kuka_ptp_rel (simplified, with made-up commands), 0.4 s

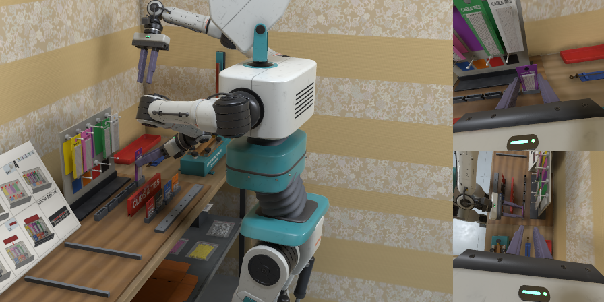R joints 113 26 -102 41 -52 98 -73, 598 -206 1166, -2 41 -91, 100 3 0, 26. L joints 83 -14 -118 82 30 -90 121, 542 -86 903, 86 12 -50, 14 -99 0, 48. Torso joints 393. Base. Camera -508 1488 1623, 39 -85 -34, -91 -42 1

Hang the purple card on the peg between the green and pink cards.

L: PTP_REL {A1 -0.06, A2 -0.15, A3 0.03, A4 -0.27, A5 0.01, A6 0.06, A7 -0.10}
L: GRIP(42.3)
